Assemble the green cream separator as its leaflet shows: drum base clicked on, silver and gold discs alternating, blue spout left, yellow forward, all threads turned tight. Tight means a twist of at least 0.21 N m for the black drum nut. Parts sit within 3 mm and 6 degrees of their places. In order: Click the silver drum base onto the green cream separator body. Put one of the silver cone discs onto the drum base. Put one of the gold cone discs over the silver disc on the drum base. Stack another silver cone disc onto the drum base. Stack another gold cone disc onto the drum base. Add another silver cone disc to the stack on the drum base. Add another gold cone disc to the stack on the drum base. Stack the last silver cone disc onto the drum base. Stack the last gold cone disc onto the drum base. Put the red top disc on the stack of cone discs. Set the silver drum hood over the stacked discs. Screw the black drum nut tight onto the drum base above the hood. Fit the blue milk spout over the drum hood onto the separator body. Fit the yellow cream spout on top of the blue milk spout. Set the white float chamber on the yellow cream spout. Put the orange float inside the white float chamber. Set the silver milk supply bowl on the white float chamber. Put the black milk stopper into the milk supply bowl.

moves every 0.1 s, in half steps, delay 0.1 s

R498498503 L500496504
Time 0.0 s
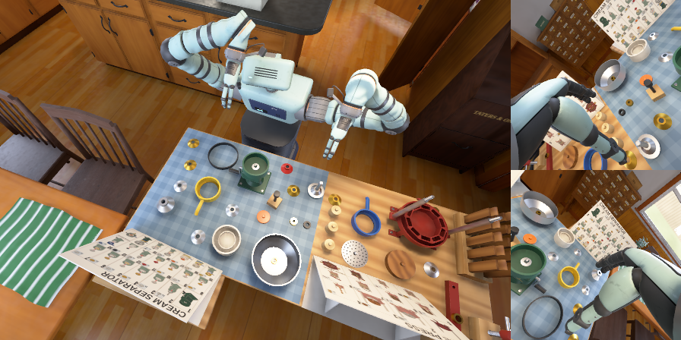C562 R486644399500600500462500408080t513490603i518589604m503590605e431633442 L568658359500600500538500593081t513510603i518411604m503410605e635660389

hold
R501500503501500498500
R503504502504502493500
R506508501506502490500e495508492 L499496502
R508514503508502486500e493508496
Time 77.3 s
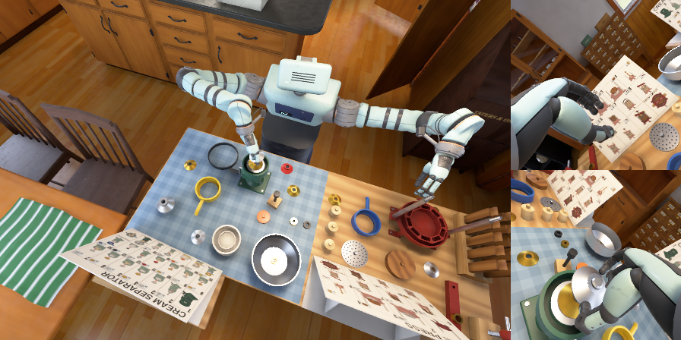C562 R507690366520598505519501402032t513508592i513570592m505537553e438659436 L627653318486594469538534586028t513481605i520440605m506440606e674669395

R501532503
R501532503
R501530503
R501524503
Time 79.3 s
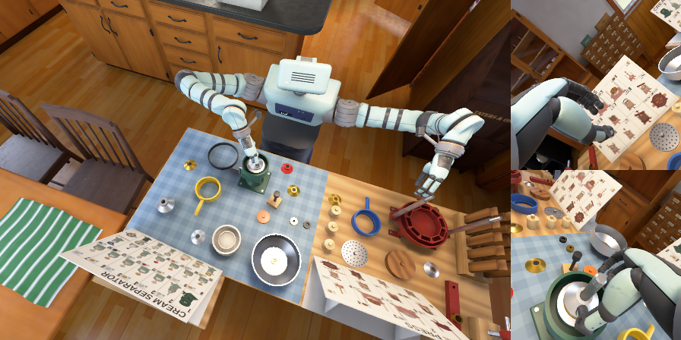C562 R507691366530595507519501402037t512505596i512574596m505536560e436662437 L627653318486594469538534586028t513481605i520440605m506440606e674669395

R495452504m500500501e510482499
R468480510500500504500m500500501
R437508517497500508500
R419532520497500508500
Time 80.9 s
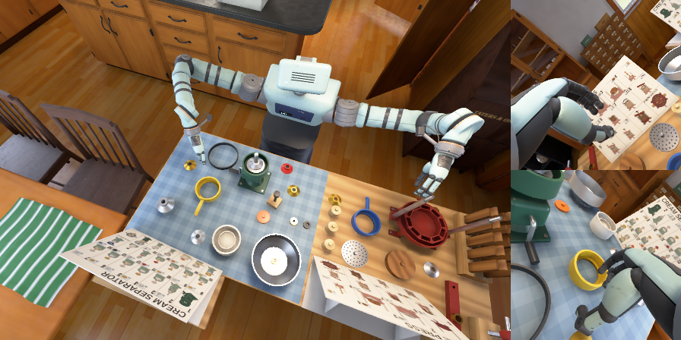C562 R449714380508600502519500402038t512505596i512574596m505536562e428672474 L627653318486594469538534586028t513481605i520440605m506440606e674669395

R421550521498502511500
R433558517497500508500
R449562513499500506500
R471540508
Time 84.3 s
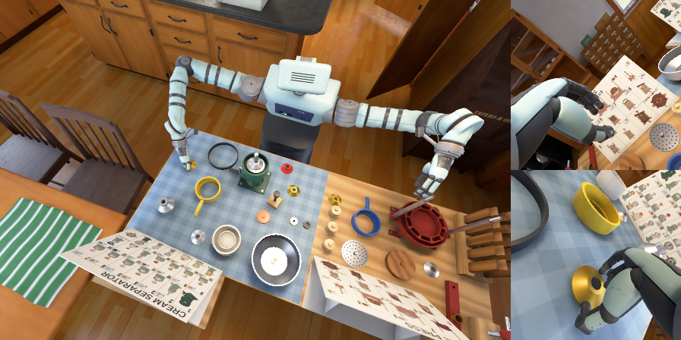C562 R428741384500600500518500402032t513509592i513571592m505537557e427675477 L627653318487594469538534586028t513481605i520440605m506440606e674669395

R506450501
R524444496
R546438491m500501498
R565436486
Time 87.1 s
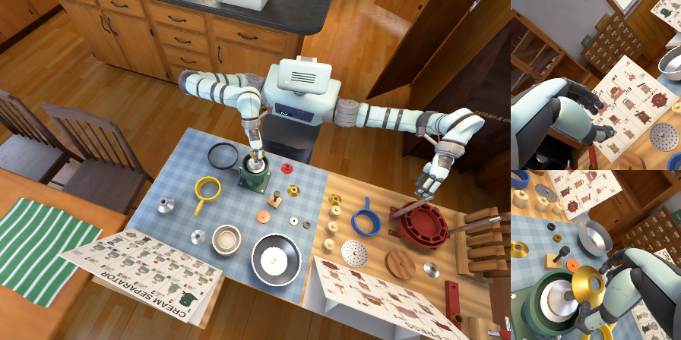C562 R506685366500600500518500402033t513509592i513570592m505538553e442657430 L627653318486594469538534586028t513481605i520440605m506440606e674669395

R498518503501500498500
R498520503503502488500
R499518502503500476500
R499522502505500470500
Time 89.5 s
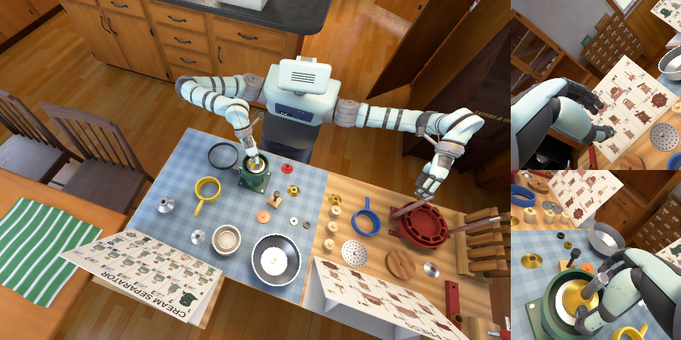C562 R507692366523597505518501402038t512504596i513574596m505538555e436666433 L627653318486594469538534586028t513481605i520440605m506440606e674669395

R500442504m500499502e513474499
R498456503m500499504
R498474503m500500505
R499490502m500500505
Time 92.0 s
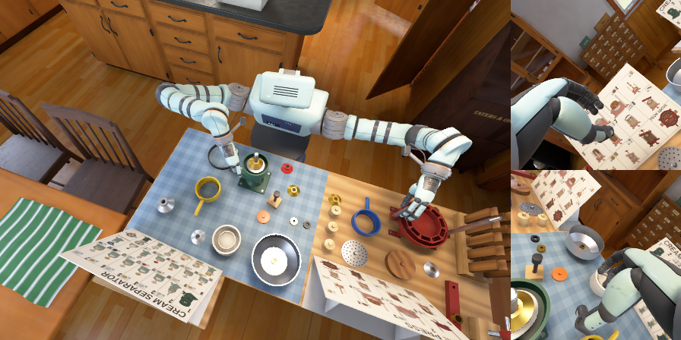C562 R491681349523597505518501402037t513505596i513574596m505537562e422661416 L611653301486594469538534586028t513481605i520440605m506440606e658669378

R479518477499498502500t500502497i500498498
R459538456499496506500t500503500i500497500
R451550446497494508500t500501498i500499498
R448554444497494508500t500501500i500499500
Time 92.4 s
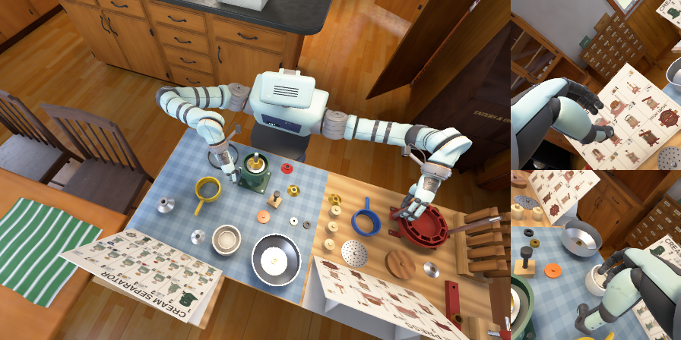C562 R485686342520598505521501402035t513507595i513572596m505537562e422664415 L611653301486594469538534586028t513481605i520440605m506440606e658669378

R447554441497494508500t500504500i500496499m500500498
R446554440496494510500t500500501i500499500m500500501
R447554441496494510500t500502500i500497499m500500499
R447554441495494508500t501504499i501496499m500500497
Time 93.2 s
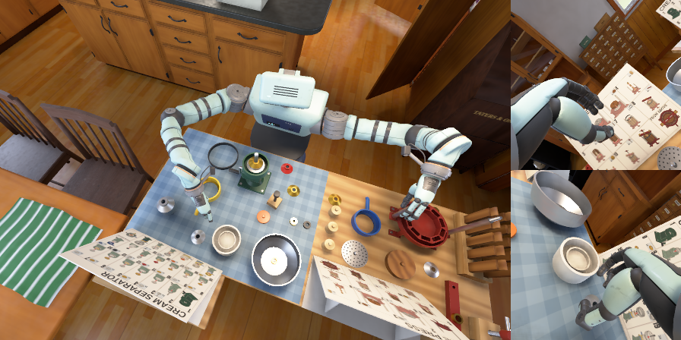C562 R461712315508600504530501405030t513510594i513568594m505537561e423681404 L611653301487594469538534586028t513481605i520440605m506440606e658669378

R448554439495494508500t500498499
R449556442495496508500
R459560456496496507500
R473558471497498505500e523530474
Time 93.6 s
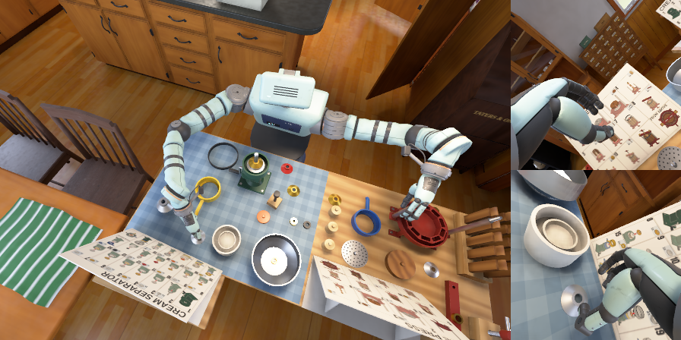C562 R450725302502600502534501406035t513507593i513572594m505537562e429689395 L611653301487594469538534586028t513481605i520440605m506440606e658669378

R487534487
R497508498496500502500
hold
hold
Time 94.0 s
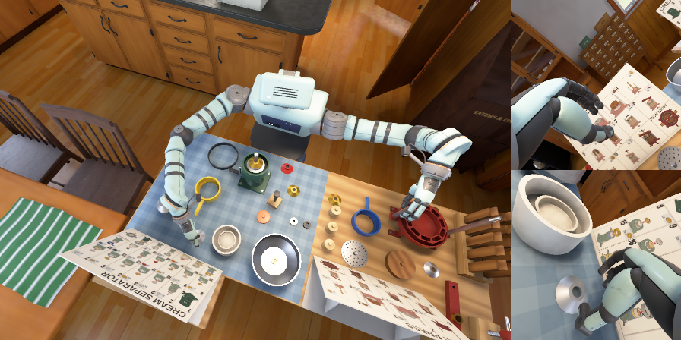C562 R447732299500600500535500407035t513507593i513572594m505537562e431693393 L611653301486594469538534586028t513481605i520440605m506440606e658669378

R500504504
R500516504
R500526504
R500532504
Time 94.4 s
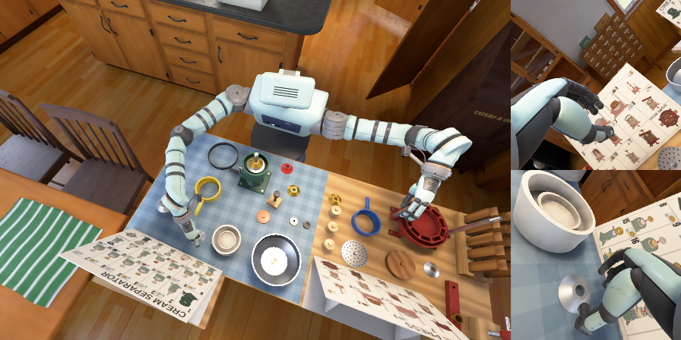C562 R448735299500600500535500406035t513507593i513572594m505537562e430694393 L611653301486594469538534586028t513481605i520440605m506440606e658669378

R498530503
R500528504
R501520503
R501512503
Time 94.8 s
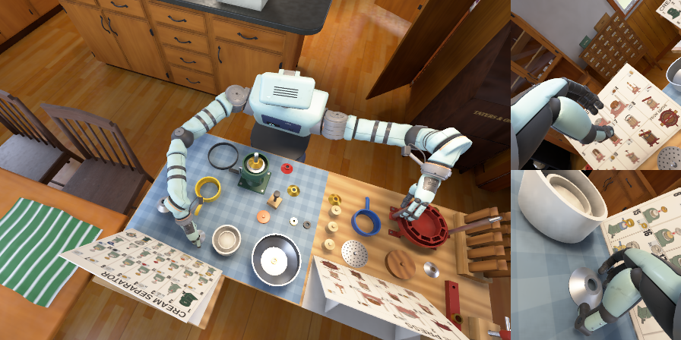C562 R447742299500600500535500406035t513507593i513572594m505537562e430698394 L611653301486594469538534586028t513481605i520440605m506440606e658669378

hold
Rt501500500
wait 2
R501502503t500506498i500495498
R501504503
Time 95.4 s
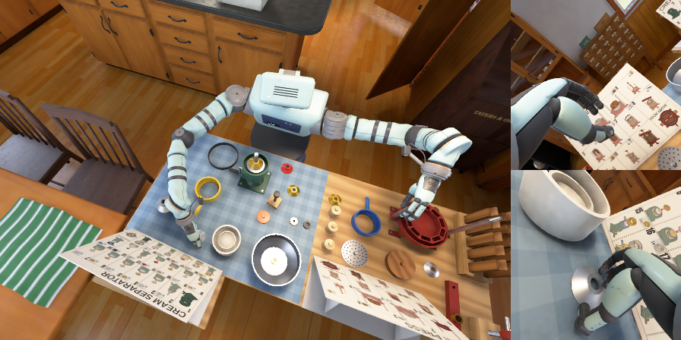C562 R447743299500600499535500406035t513507593i513572594m505537562e430699393 L611653301486594469538534586028t513481605i520440605m506440606e658669378

hold
R499504502t500501500i501498500
R499504502t500503500i501495500m500500498
Rt500505500i501493500m500500497
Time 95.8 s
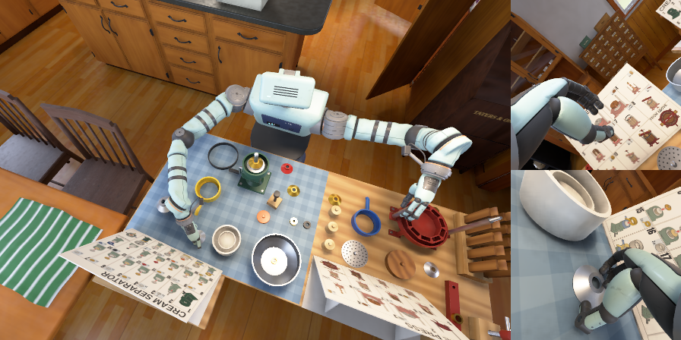C562 R447743299500600500535500406032t513509592i513571592m505537562e430699393 L611653301486594469538534586028t513481605i520440605m506440606e658669378

R501496503
R500488504i501493499m500500497
R498474503t500506499m500500497
R500460504
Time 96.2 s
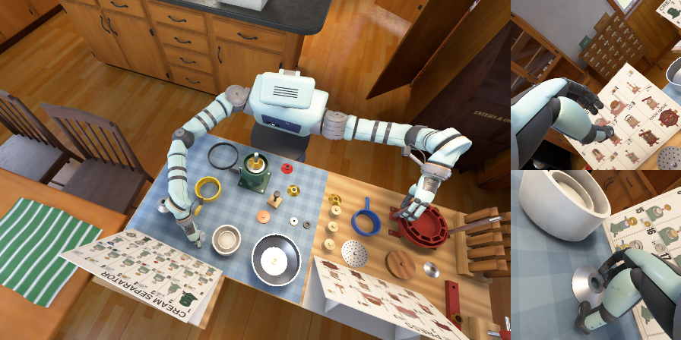C562 R447743299500600500535500406032t513509592i513570593m505537559e430699393 L611653301487594469538533586028t513481605i520440605m506440606e658669378

R502452504
R503448507500498500500m500500497
R517444522500492500500
R535436543500486500500
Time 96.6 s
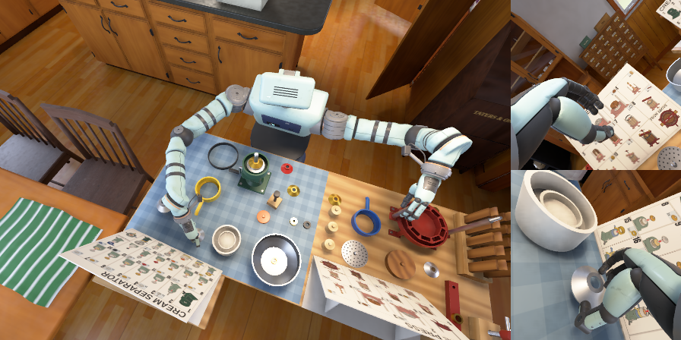C562 R448733299500600500536500407032t514509592i513571593m505537557e430694393 L611653301486594469538534586028t513481605i520440605m506440606e658669378

R550434560500482500500m500500498e478466528
R558436569501478498500e478464531
R560436573501478498500
R560438573501478498500
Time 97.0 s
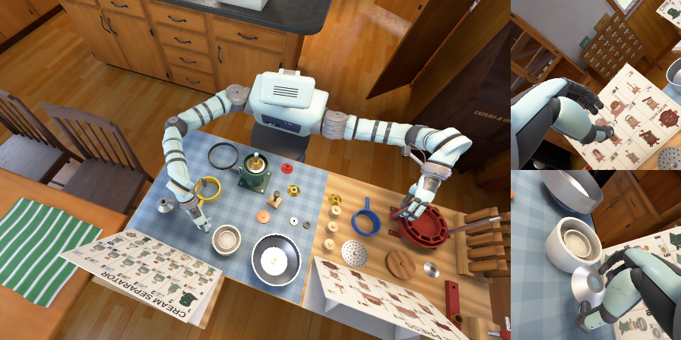C562 R458720311500600499548500412032t514509592i513571593m505537554e425687400 L611653301486594469538534586028t513481605i520440605m506440606e658668379

R561438571501478498500
R561438571503478499500
R562436574503478499500
R562436574501478498500
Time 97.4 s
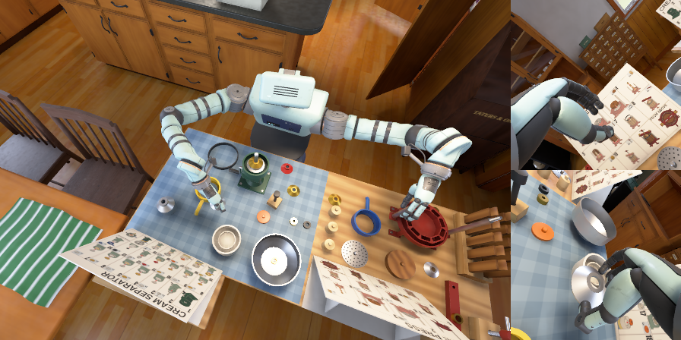C562 R471707326500600499561500421032t514509592i513571593m505537553e422680406 L611653301486594469538534586028t513481605i520440605m506440606e658669378

R562436574501478498500
R562438574501478498500
R561438571501478498500
R561436571501478498500
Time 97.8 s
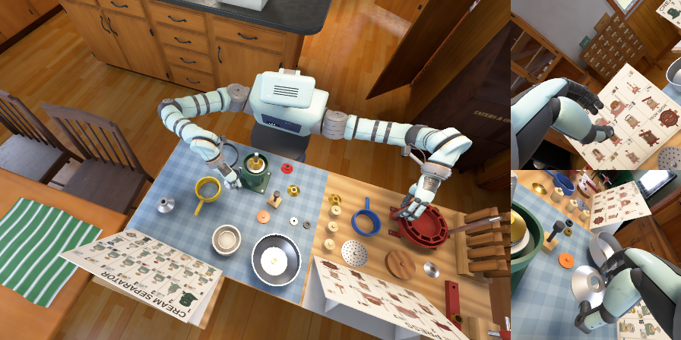C562 R485694342500600499573499432032t514509592i513571593m505537553e421673409 L611653301486594469538534586028t513481605i520440605m506440606e658668378

R562440574503476499500
R562444574501478498500
R558462569501480498500
R550484560500484500500
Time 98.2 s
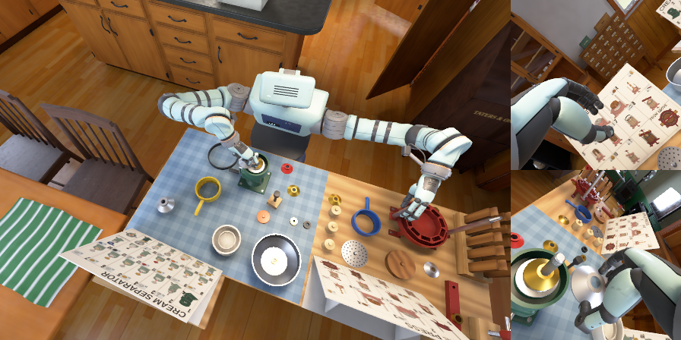C562 R498681357500600499583499444032t514509592i513571593m505537553e424666409 L611653301486594469538534586028t513481605i520440605m506440606e658668378

R534508540501490498500e504496498
R516522520
R504518509
hold
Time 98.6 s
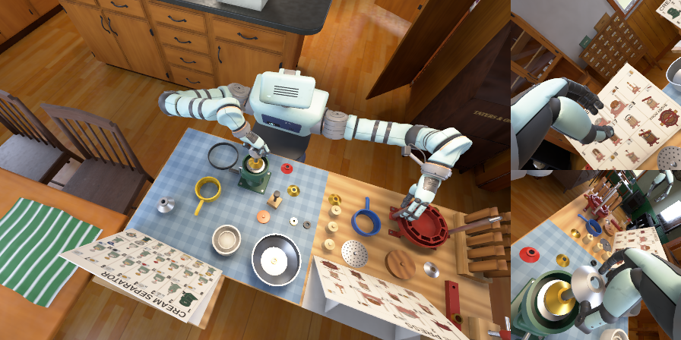C562 R506682365500600499587499451032t514509592i513571593m505537553e425664409 L611653301486594469538534586028t513481605i520440605m506440606e658669378

hold
hold
R497502501507500497500
R497510498513500494500
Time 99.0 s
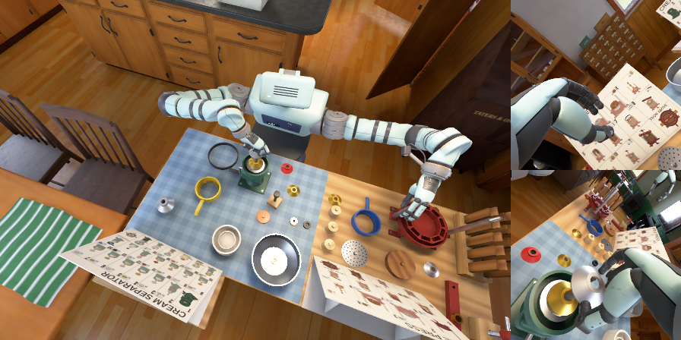C562 R506683366501600500587499451032t514509592i513571593m505537553e425664409 L611653301486594469538534586028t513481605i520440605m506440606e658669378

R498516499
R499520502504500498500
R498518503511500493500
R498518503521500489500
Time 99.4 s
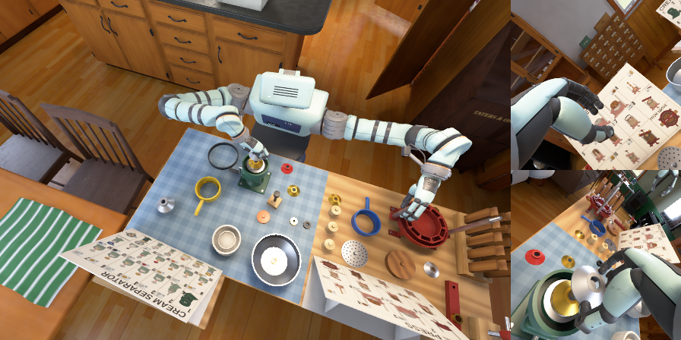C562 R506687365504600506587500451032t514509592i513571593m505537553e424667408 L611653301486594469538534586028t513481605i520440605m506440606e658669378

R499520502526500485500
R499522502526500485500
R499528502515500491500
R499536502508500495500
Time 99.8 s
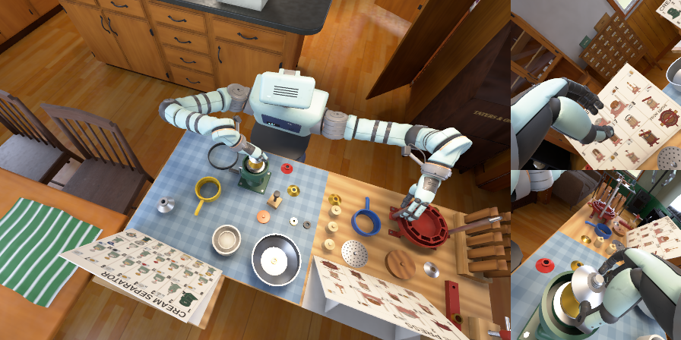C562 R506692366513596524587500451032t513509592i513571593m505537553e423672406 L611653301486594469538534586028t513481605i520440605m506440606e658669378

R498534503
R498526503
R501512503
hold
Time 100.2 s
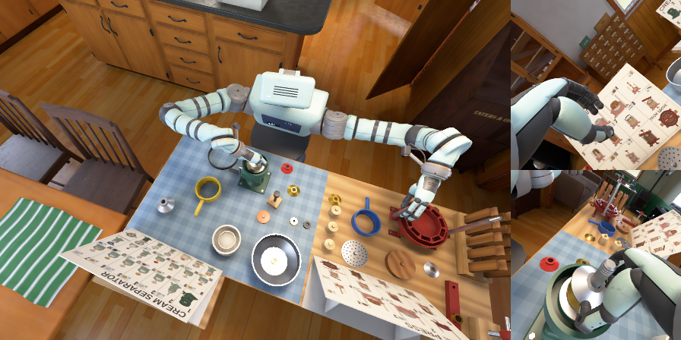C562 R506699366515595527587500451032t513509592i513571593m505537553e422677406 L611653301486594469538534586028t513481605i520440605m506440606e658669378

hold
Rt500504499i500495499m500501499
R499494502t500501500i500498500m500501500
R499490502t500499501i500501501m500499500
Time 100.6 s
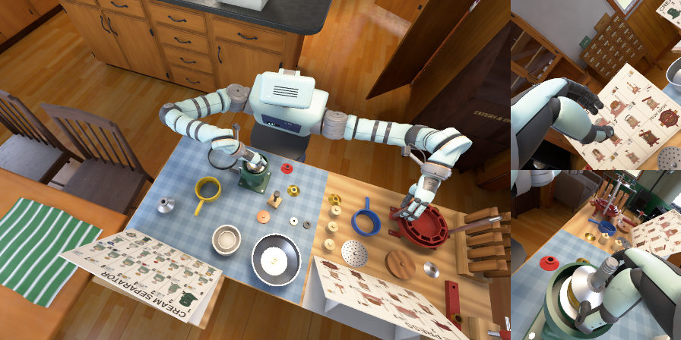C562 R507700366515595527587500451032t513509592i513571593m505537553e422677406 L611653301486594469538534586028t513481605i520440605m506440606e658669378

R500488504t501498501i500502502m500499501
R500484504t500497503i500503503
R499476502t500497503i500502503m500500504
R499466502i500501502m500500505
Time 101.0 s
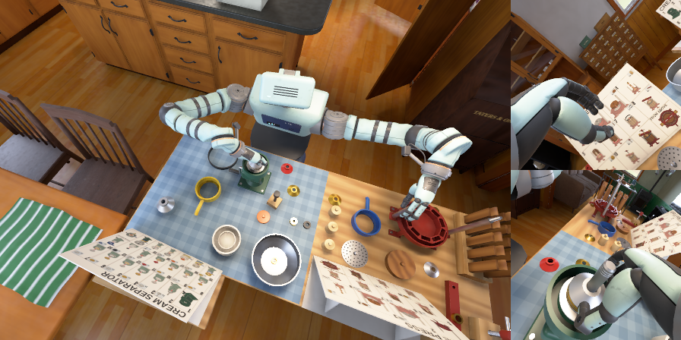C562 R507698366515595527587500451035t514507593i513573595m505537554e422676406 L611653301486594469538534586028t513481605i520440605m506440606e658669378

R499456502t499499501m500500505
R500444504m500500505
R500436504m500500504
R499446502t500499500
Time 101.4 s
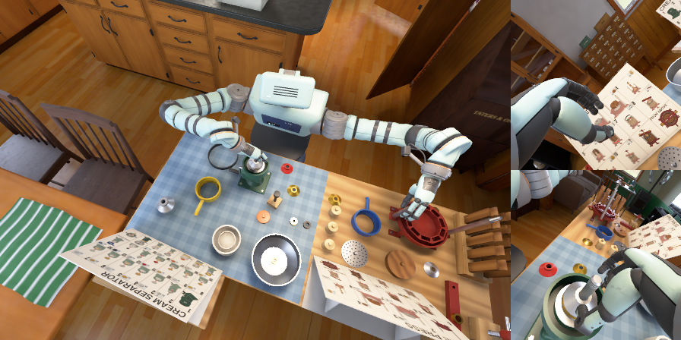C562 R507689366515595527587500451037t513505596i513574597m505536559e424672406 L611653301486594469538534586028t513481605i520440605m506440606e658669378

R494462501498502499500
R467464496490510496500
R437462491482520496500
R418466489477526495500e462498568
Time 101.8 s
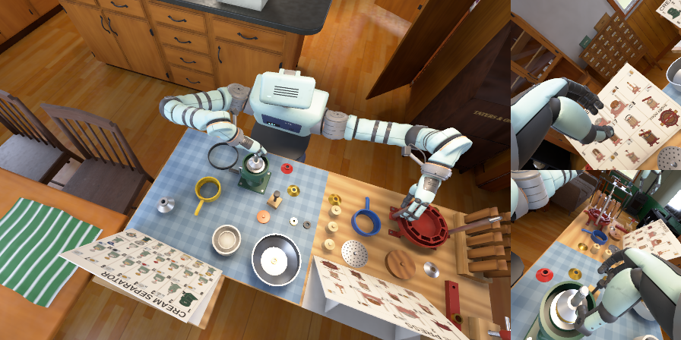C562 R504679365517596524586497448038t513505596i513574597m505536562e424668408 L611653301486594469538534586028t513481605i520440605m506440606e658669378

R408474485475528494500
R406478484474528496500
R406478484475528499500
R405476483475528499500
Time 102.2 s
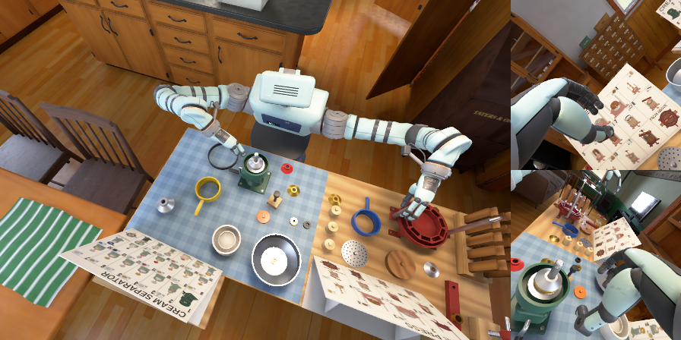C562 R485673361524597501573483434038t513504596i513574597m505536562e416669424 L611653301486594469538534586028t513481605i520440605m506440606e658668379

R406476484476528501500
R412478485475526503500
R421480486477524502500
R451488491487516501500
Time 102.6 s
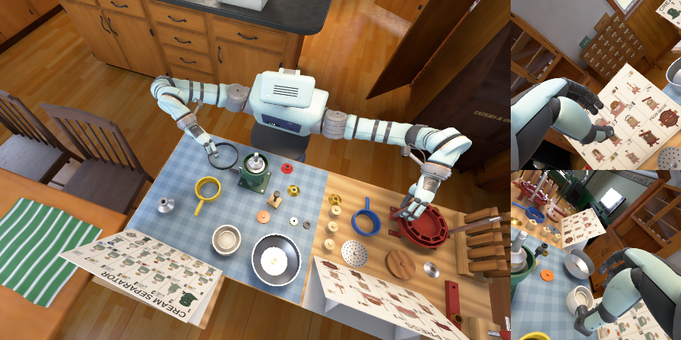C562 R464669356522595478558470424038t513504596i513574597m505536562e412670438 L611653301486594469538534586028t513481605i520440605m506440606e658668379

R485494498
hold
hold
hold
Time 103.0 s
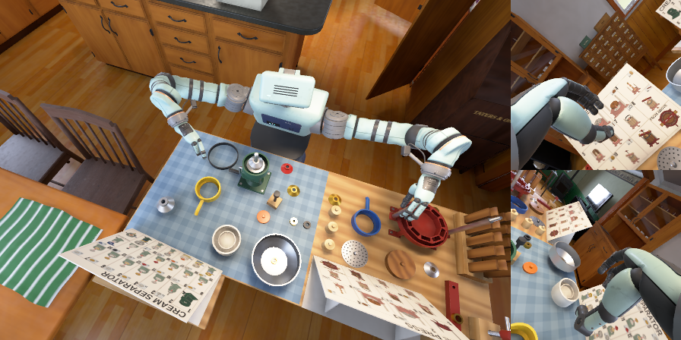C562 R458667354519594472553466422038t513504596i513574597m505536562e412671442 L611653301487594469538534586028t513481605i520440605m506440606e658668378

hold
B499503500
B496511500
B491523500
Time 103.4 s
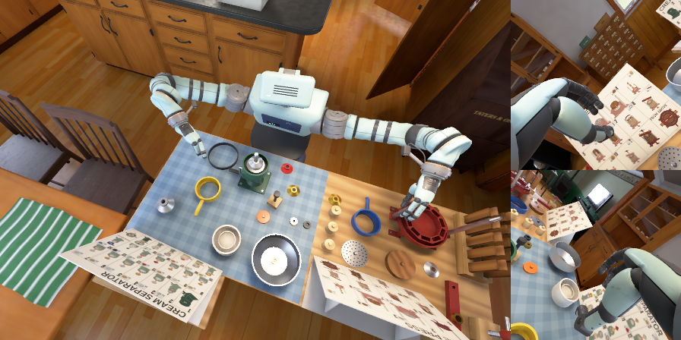C562 R458668354520594472553466422038t513504596i513574597m505536562e412671442 L611653301487594469538534586028t513481605i520440605m506440606e659668378

B487534500
B484544500
B481551501
B478556501
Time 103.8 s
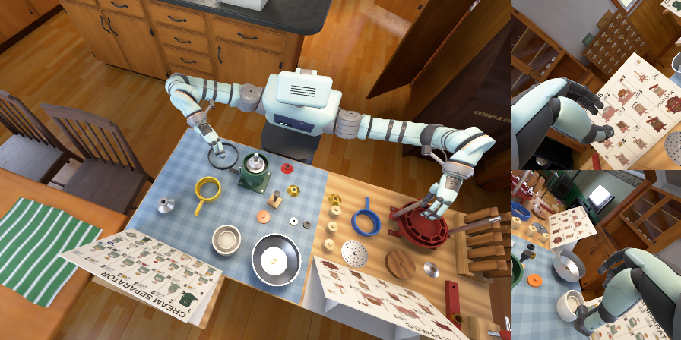C562 R476667355519594472553466422038t513504596i513574597m505536562e427670442 L629652301487594469538534586028t513481605i520440605m506440606e674668379

R499498502 B477559500
B478559500
B480555500
B481549501
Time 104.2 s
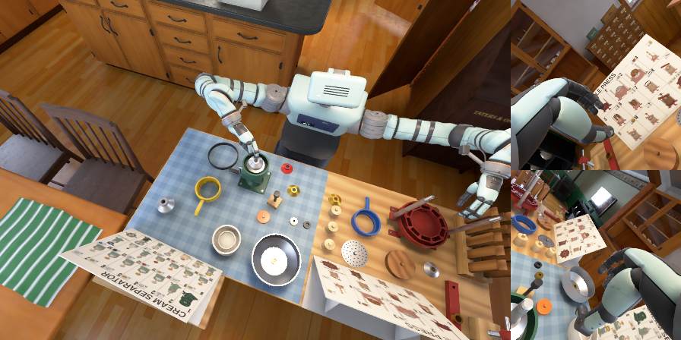C562 R504667356519594472553466422038t513504596i513574597m505536562e454671443 L657653302486594469538534586028t513481605i520440605m506440606e701668380

B484542501
B488532500
B492521500
hold
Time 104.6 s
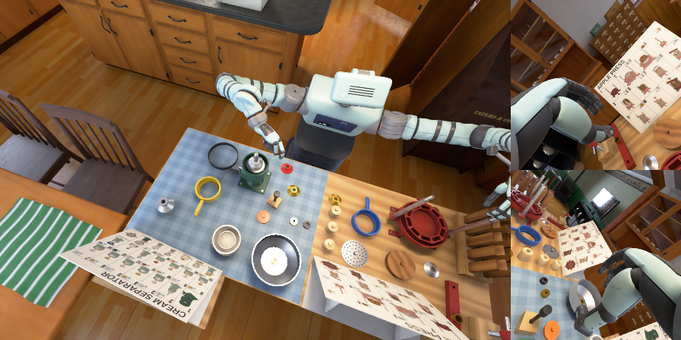C562 R523667356519594472553466422038t513504596i513574597m505536562e474671443 L676653302486594469538534586028t513481605i520440605m506440606e720668380

hold
R493500503
hold
hold
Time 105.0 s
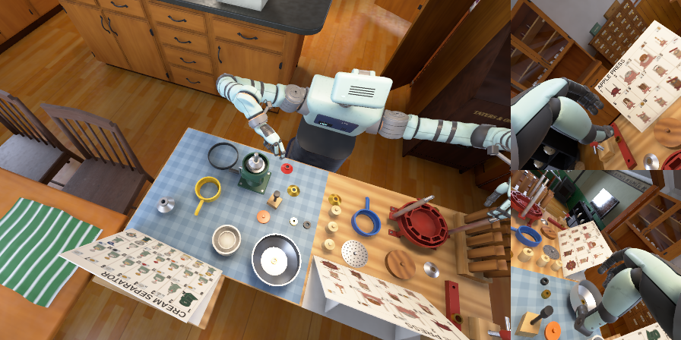C562 R522668356520594472553466422038t513504596i513574597m505536562e476671443 L675653302487594469538533586028t513481605i520440605m506440606e723668380

hold
hold
hold
R512524500503514502500t500502498i500498498
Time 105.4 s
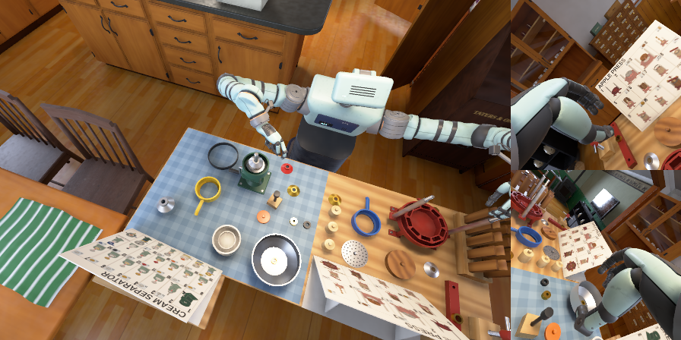C562 R523667356519594472553466422038t513504596i513574597m505536562e476671443 L676653303487594469538534586028t513481605i520440605m506440606e723668380

R526550500507528504500t500503500i500497500
R533560500508534505500t500502498i500498498
R533560500510534504500t500502500i500498500
R532560499510534504500t500500498i500500498
